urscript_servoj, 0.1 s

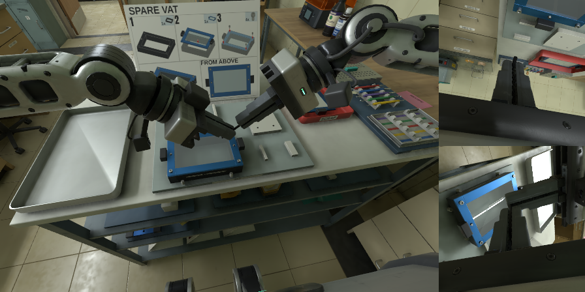R joints 97 67 -95 122 -52 51 -139, 362 -103 178, -1 77 -64, -1 64 77, 3. L joints 91 35 -92 119 95 -38 -8, 357 -70 158, 1 -77 -63, 100 1 0, 3. Torso joints 393. Base. Head -10 50. Camera 116 -13 411, 63 -11 -77, -17 -99 0
servoj([1.6863, 1.1699, -1.6513, 2.1357, -0.9036, 0.8910, -2.4195]) # right
rq_move(247) # right
servoj([1.5803, 0.6069, -1.6028, 2.0793, 1.6659, -0.6644, -0.1354]) # left
rq_move(248) # left
set_torso([0.393])
set_base([0.000, 0.000, 0.0000])
set_head([-0.1682, 0.8786])

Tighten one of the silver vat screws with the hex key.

servoj([1.6849, 1.1706, -1.6501, 2.1356, -0.8996, 0.8885, -2.4229]) # right
rq_move(254) # right
servoj([1.5784, 0.6069, -1.6043, 2.0792, 1.6636, -0.6629, -0.1357]) # left
rq_move(199) # left
set_base([0.000, 0.000, 0.0003])
